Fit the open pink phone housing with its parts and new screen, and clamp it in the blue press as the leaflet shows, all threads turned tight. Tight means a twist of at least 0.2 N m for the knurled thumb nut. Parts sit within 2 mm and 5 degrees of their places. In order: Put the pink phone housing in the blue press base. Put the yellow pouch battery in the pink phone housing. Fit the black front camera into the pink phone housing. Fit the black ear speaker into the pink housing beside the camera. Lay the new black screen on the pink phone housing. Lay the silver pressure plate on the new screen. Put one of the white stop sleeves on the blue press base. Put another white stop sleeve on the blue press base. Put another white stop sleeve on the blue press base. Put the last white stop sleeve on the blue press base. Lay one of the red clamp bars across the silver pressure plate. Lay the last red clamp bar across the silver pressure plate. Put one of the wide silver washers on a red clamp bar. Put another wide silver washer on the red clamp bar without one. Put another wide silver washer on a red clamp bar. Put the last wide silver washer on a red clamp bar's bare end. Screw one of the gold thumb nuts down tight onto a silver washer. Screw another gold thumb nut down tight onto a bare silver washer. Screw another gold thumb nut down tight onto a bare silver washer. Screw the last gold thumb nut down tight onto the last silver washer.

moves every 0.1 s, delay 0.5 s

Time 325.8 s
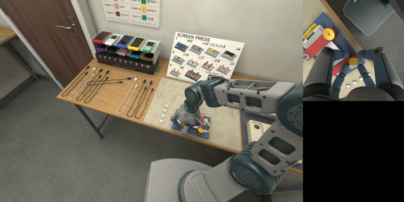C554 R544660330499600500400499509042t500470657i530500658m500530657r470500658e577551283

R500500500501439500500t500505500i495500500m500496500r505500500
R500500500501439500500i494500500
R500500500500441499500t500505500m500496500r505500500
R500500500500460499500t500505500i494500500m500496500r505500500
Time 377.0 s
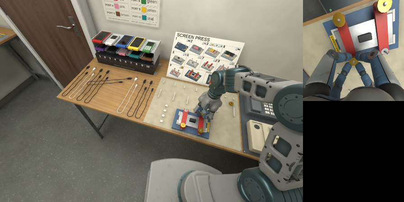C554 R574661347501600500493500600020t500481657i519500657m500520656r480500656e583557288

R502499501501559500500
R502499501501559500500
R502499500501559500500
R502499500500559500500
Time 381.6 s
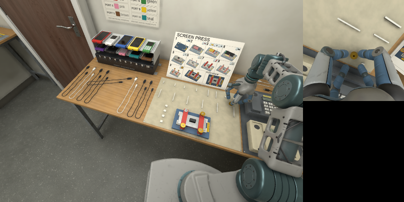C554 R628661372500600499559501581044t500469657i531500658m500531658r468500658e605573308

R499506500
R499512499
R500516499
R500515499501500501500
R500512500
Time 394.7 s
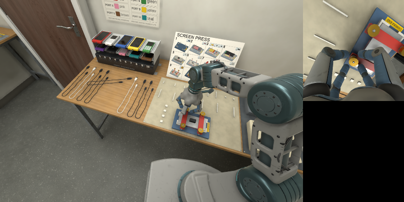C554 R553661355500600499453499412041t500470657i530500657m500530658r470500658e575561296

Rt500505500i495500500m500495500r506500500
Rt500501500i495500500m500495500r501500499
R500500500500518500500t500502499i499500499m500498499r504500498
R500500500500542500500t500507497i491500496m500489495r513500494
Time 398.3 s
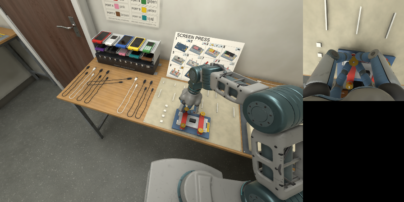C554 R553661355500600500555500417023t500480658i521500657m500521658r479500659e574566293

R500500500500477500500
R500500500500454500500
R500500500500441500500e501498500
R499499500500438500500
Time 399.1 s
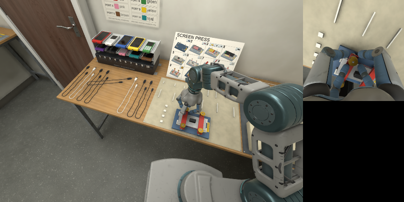C554 R553661355500600500585500447042t500470658i530500657m500530658r469500658e574566293

R500500501500438500500
R500500500500438500500e500499501
R500500499500438500500
R500500500500438500500
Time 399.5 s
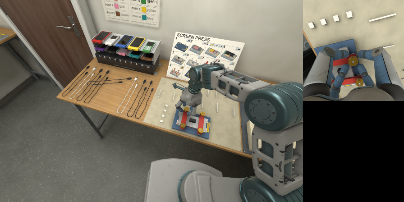C554 R553661355500600500594500533041t500470658i530500657m500530658r470500658e574565293

R500500501500438500500
R500500500500438500500e500499501
R500500499500438499500
R500500500500438499500
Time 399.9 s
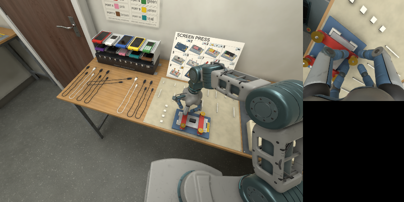C554 R553661355500600500533500594041t500470658i530500657m500530658r470500658e574564294

R499500501500438500500
R500500500500438500500e500500500
R500499499500438500500
R500499500500438500500
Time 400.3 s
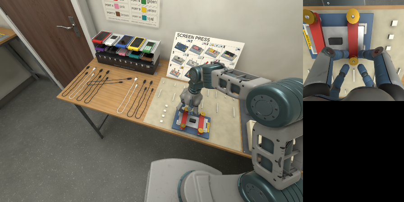C554 R553661355500600500447500585041t500470658i530500657m500530658r470500658e575563295

R500500501500438500500
R500500500500438500500e500500499
R500500499500438500500
R500500499501438500500t500505500i496500500m500495500r505500500
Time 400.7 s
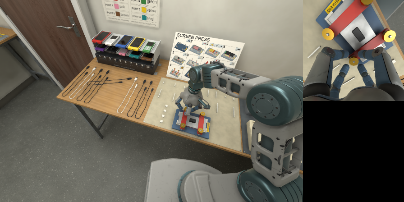C554 R553661355500600500401500511041t500470658i530500657m500530658r470500658e575562295

R500500501501438500500m500494500
R500500500500440500500t500505500i496500500r506500500
R500500500500460500500t500505500i496500501m500494500r506500500
R500500500500484500500t500505500i496500501m500494500r506500500
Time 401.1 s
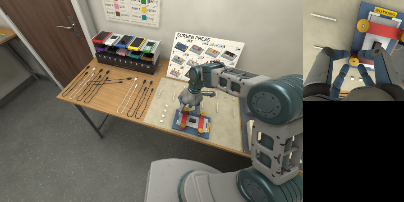C554 R553661355500600499429499429041t500470658i530500657m500530658r470500658e575561296

Rt500505500i495500500m500494500r506500500
Rt500505500i494500500m500499500r506500500
Rt500501500i494500500m500500499r501500500
R500500500500511500500t500503498i496500498m500494497r505500497
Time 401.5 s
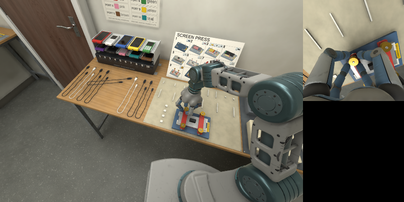C554 R553661355500600500507500400031t500475658i526500657m500525658r475500658e575560296

R500501500500534500500t500508496i489500494m500484493r513500493e499505499
R500500500500553500500t500512494i483500490m500479490r520500490
R500500500500561500500t500513494i481500490m500478489r521500489
R500500500500562500500t500514493i480500489m500477488r522500488
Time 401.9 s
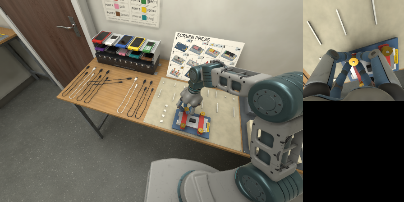C554 R553660355500600500513500401024t500480658i522500658m500522659r479500659e575560296

R500499500500562500500i479500488m500476487r523500487
R500499500500561500500t500514493e499505499
R500499500500561500500
R500499500500562500500
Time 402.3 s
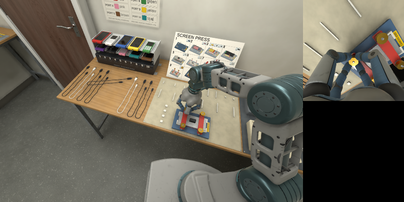C554 R553661355500600500461500408020t500481657i520500657m500520657r481500657e575561296

R500499501500562500500
R500499501500562500500
R500499501500562500500e499505498
R500499501500561500500
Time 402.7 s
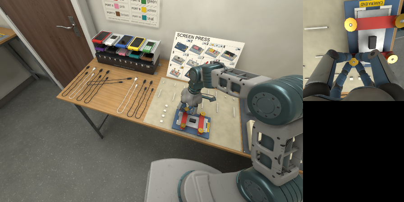C554 R553661355500600500404500472020t500481657i519500657m500519657r481500657e575561295

R500499501500561500500
R500499501500562500500
R500499501500562500500
R500499501501562500500e500502496
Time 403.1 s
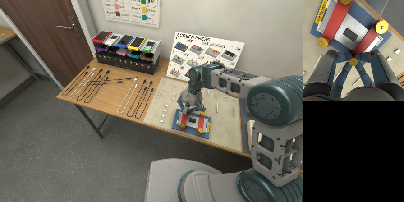C554 R553661355500600500418500558020t500481657i519500657m500519657r481500657e575562295

R500499501501561501500
R500499501501561501500
R500499501500562500500
R500499501500562500500e499504498
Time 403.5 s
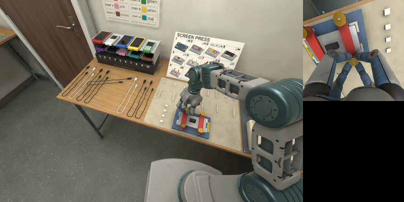C554 R553661355501600500493500600020t500481657i519500657m500519657r481500657e574563295

R500499501500562500500
R501499501501562500500
R501499501501562500500
R501499501501561500500e500503496
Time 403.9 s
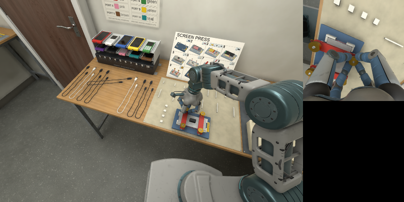C554 R553661355500600500573500569020t500481657i519500657m500519657r481500657e574564294

R501499501500561500500m499477488
R500499501500552500500t500508496i488500494m500487494r513500494
R500499500500532500500t500501500i499500500m500499500r501500500
R501499500501514500500t500498500i502500500m500502500r498500500
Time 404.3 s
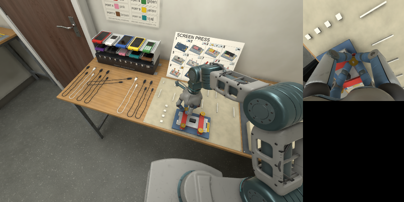C554 R553661355501600500599499486020t500481657i519500657m500519657r481500657e574565293

R500499500t500496500i504500500m500504500r496500500
Rt500491499i509500499m500509499r491500499
Rt500490500i509500500m500509499r491500499
R500500500t500493500i506500500m500506499
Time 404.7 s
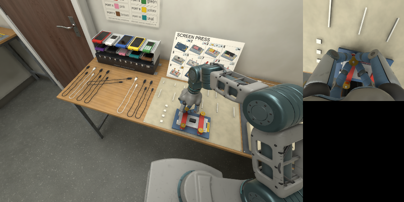C554 R553661355500600499560499420020t500481657i519500657m500520658r481500657e574566293

R500500500500497500500m500502500r497500500
R500500500500477500500e499503499
R500500500500454500500
R501500499500441500500
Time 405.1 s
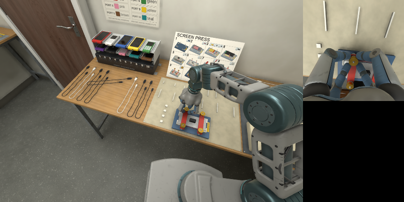C554 R553661355500600500555500416033t500474657i525500657m500526658r474500657e574566293

R500500500500438500500
R500500500500438500500
R500500500500438500500e500500503
R500500500500438500500
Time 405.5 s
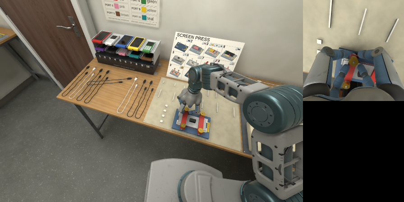C554 R553661355500600500572500430042t500470657i529500657m500530657r470500657e574566292

R501500500500438500500
R500500500500438500500
R500500500500438499500e499499502
R500500500500438499500
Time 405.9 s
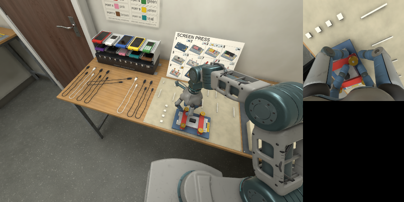C554 R553661355500600500599500512042t500470657i529500657m500530657r469500657e574565293

R500500500500438500500
R500500501500438500500
R500500500500438500500e500500501
R499499499500438499500
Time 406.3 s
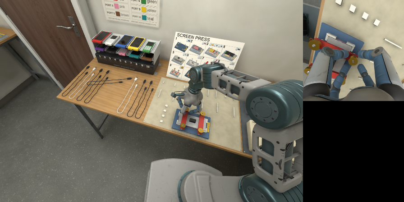C554 R553661355500600500553500585042t500470657i529500657m500530657r469500657e575564294

R500500499500438499500
R500500501500438500500
R500500500500438500500e500500501
R500499500500438500500
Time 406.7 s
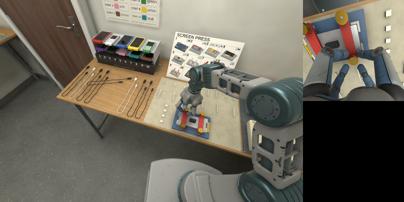C554 R553661355500600500466500594042t500470657i529500657m500530657r469500657e575563294

R500500499500438499500
R500500501500438499500
R500500500500438500500e500500500
R500500500500438500500
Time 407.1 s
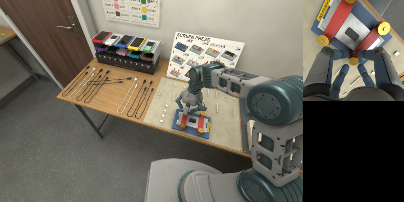C554 R553661355500600500405500532042t500470657i529500657m500530657r469500657e575562295

R500500500500438500500t500503500i496500500m500495500r504500500
R500500500500438500500
R500500500500441500500t500504500m500495500r505500500
R500500500500461500500t500504500i496500500m500495500r505500500
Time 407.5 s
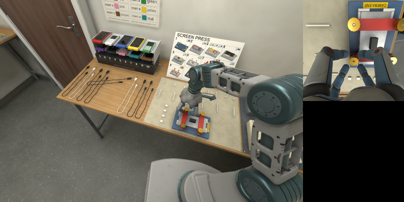C554 R553661355500600500416500446042t500470657i529500657m500530657r469500657e575561295

R500500500500484500500i496500500m500495500r505500500
Rt500504500i496500500m500495500r505500500
Rt500504500i496500500m500500499r505500500
Ri496500500m500501499r502500500
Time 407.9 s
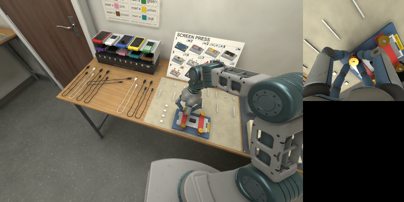C554 R553660355500600500489500401035t500472657i527500657m500526657r473500657e575560296

R500500500500506500500t500504501i499500501m500501500r499500500
R500500500500527500500t500499500r502500499e500503497
R500500500500549500500t500505497i491500495m500491496r511500495
R500500500500559500500t500509495i483500491m500483492r518500492
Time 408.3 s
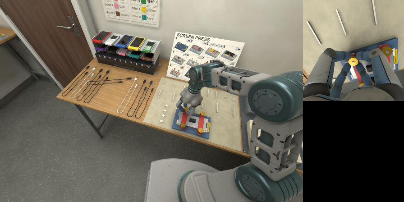C554 R553660355500600500514500401027t500477657i522500657m500522658r477500658e575560296

R500500501500561500500t500513493i478500488m500478488r523500488
R500499501500562500500m500481490e500503498
R500499501500562500500
R500499500500562500500
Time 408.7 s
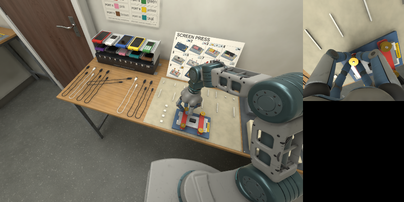C554 R553661355500600500488500401026t500479657i522500658m500523658r478500658e575560296

R500499501500562500500
R500499501500562500500e500502498
R500499501500561500500
R500499500500561500500
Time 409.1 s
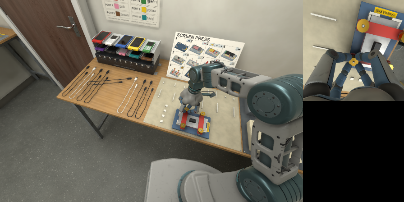C554 R553661355500600500416500446020t500481656i519500657m500519656r481500657e575561296

R500499501500562500500e499504499
R500499501500562500500
R500499501500562500500
R500499501500561500500
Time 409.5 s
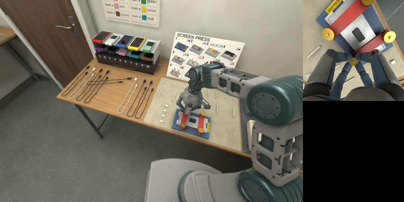C554 R553661355500600500405500532020t500481656i519500657m500519656r481500657e575562295

R500499501500561500500e500503497
R500499501500562500500
R500499501501562500500
R500499501501562500500
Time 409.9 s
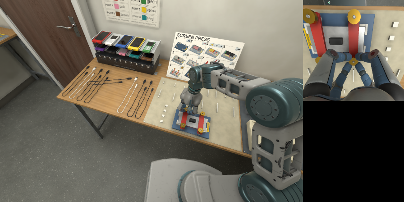C554 R553661355500600500465500594020t500481656i519500657m500519656r481500657e574563295

R500499500501562500500e499503497
R500499501500562501500
R500499501500561501500t500511495i480499489r522499488
R500499501500561500500e500503497
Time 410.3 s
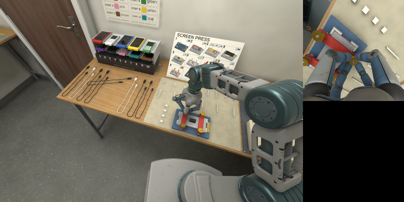C554 R553661355500600499551500586020t500481656i519500657m500519656r481500657e574564294

R500499501500562500500
R500499500501562500500
R500499501501557500500t500508497i486499493m500487494r516499492
R500499501500538500500t500502499i496500498m500496498r505500498
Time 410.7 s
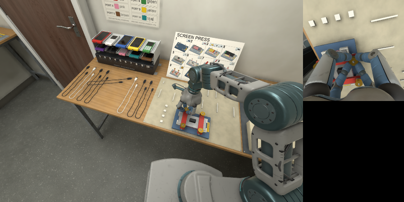C554 R553661355500600500599500515020t500481656i519500657m500519656r481500657e574565294

R500499501500518500500t500499500i501500500m500501500r499500500
Rt500497500i503500500m500503500r497500500
R500499500t500494500i506500500m500505500r494500500
Rt500491501i509500500m500508500r491500500
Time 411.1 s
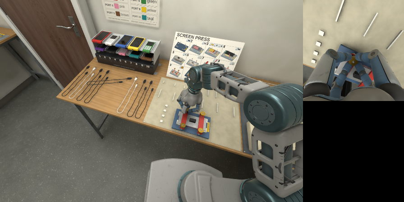C554 R553661355500600500574500433020t500481656i519500657m500519656r481500657e574566293

Rt500493501
Rm500505501r495500500
R500500500500485500500e499503499
R500500500500460500500
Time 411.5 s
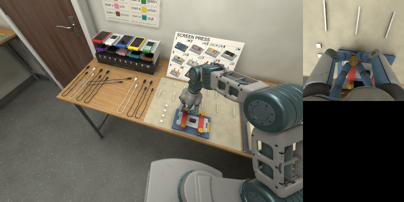C554 R553660355500600500555500416025t500479656i521500657m500522657r478500657e574566293

R500500500500443500500
R500500500500439500500
R500500500500438500500e500499501
R500500499500438500500
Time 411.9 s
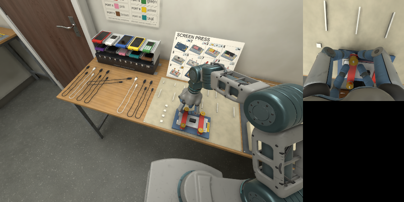C554 R553660355500600500557500418040t500471657i529500657m500529657r470500657e574566293

R500500500500438500500
R500500501500438500500
R500500500500438500500
R500500499500438500500e500500500
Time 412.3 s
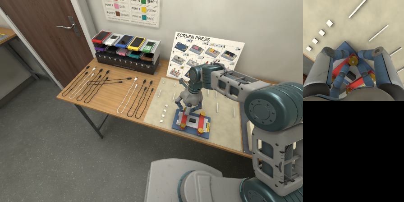C554 R553660355500600500598500482041t500471657i530500657m500530657r470500657e574565293

R500500500500438499500
R500500500500438500500
R500500500500438500500
R500500500500438500500
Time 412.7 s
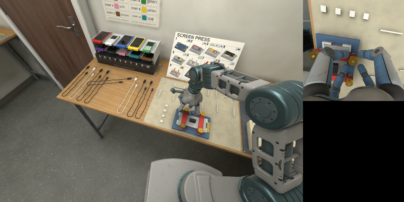C554 R553661355500600500575500566041t500471657i530500657m500530657r470500657e574564294

R500500500500438499500e499500501
R500500500500438499500
R500500500500438500500
R500500500500438500500
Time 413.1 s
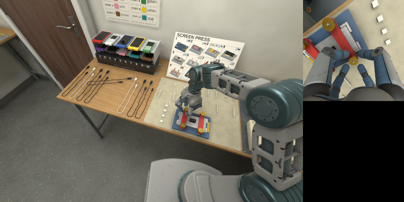C554 R553661355500600500495500600041t500471657i530500657m500530657r470500657e575563294

R500500500500438500500e500500499
R500499500500438500500
R500500500500438500500
R500500501500438499500
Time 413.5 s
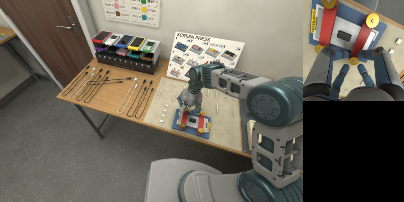C554 R553660355500600500419500558041t500471657i530500657m500530657r470500657e575562295

R500500500500438499500
R500500499500438500500m500499500r501500500e500500499
R500500500500438500500t500504500i496500500m500495500r505500500
R500500500500438500500
